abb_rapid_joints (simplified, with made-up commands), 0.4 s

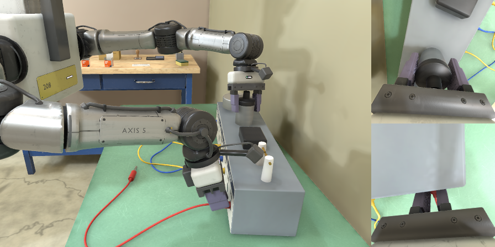R joints 88 49 -98 85 79 -63 31, 645 -329 882, 34 4 -94, 14 -99 0, 14. L joints 96 0 -98 41 108 -77 -33, 695 -25 986, 8 -24 -97, -95 -30 0, 52. Torso joints 255. Base. Camera 660 -810 1253, -16 91 -39, 98 18 1
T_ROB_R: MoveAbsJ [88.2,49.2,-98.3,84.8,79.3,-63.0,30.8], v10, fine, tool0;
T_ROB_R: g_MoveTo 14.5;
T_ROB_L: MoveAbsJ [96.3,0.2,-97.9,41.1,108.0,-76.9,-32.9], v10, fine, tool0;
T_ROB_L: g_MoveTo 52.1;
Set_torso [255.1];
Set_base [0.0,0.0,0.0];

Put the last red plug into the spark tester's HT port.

T_ROB_R: MoveAbsJ [88.2,49.3,-98.3,84.8,79.1,-62.7,30.8], v10, fine, tool0;
T_ROB_R: g_MoveTo 28.6;
T_ROB_L: MoveAbsJ [96.4,0.3,-97.9,41.3,108.0,-76.8,-32.3], v10, fine, tool0;
T_ROB_L: g_MoveTo 42.1;
